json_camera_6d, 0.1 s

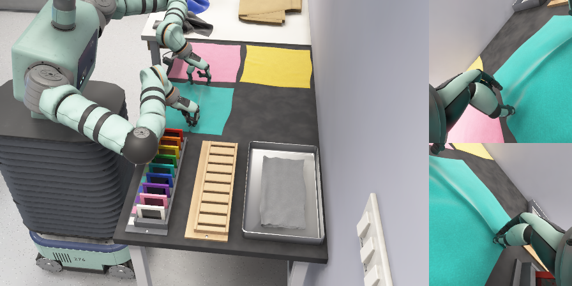R -79 -63 1443, 0 71 70, 99 7 -8, 0, tips 13 40 104, 14 52 105, 6 37 54. L -52 -213 1572, 0 72 70, -100 -7 7, 28, tips 13 -12 105, 13 -67 105, 6 -37 62. Base. Camera 973, 0 -72 -70
{"right": {"position": [-0.079, -0.063, 1.443], "rotation": [0.103, -0.696, 0.710, 0.995, 0.068, -0.077], "gripper": 0.000, "thumb": [0.013, 0.040, 0.104], "index": [0.014, 0.052, 0.105], "middle": [0.006, 0.037, 0.054]}, "left": {"position": [-0.052, -0.213, 1.572], "rotation": [-0.096, 0.693, -0.714, -0.995, -0.066, 0.070], "gripper": 0.028, "thumb": [0.013, -0.012, 0.105], "index": [0.013, -0.067, 0.105], "middle": [0.006, -0.037, 0.062]}, "base": [0.000, 0.000, 0.000]}

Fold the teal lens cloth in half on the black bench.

{"right": {"position": [-0.079, -0.062, 1.443], "rotation": [0.103, -0.696, 0.710, 0.995, 0.069, -0.076], "gripper": 0.000, "thumb": [0.014, 0.051, 0.100], "index": [0.014, 0.042, 0.102], "middle": [0.006, 0.038, 0.052]}, "left": {"position": [-0.051, -0.211, 1.573], "rotation": [-0.096, 0.693, -0.714, -0.995, -0.066, 0.070], "gripper": 0.033, "thumb": [0.013, -0.008, 0.104], "index": [0.013, -0.070, 0.105], "middle": [0.006, -0.037, 0.062]}, "base": [0.000, 0.000, 0.000]}
